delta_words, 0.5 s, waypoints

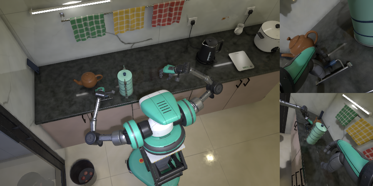R 177 1374 975, -16 98 8, -88 -18 45, 36, tips 15 21 124, 24 72 125, 6 72 125, -10 40 66, -21 39 59. L -323 1645 976, 0 100 1, 23 1 -97, 25, tips 15 -27 124, 24 -67 126, 6 -66 125, -10 -40 66, -22 -39 60. Base. Camera 2518, -1 85 52, 100 1 0

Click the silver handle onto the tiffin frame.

R up 1 tipaway 0 open 1t500500500m500500500r500500500l500500499 L down 10 tipaway 0 close 1t500500500m500500500r500500500l500500500 B500500501
